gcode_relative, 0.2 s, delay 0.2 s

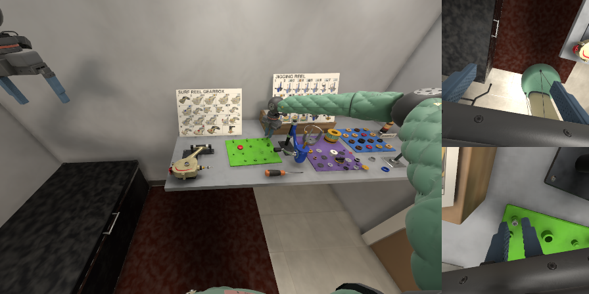R 884 -362 844, 0 0 -100, -85 -53 0, 19. L 603 498 1233, 0 0 -100, 0 -100 0, 110. Base. Head -4 41. Camera 129 -5 1425, 75 -5 -66, -7 -100 0

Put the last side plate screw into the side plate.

T1 G91 G1 X0.0 Y0.7 Z-0.9
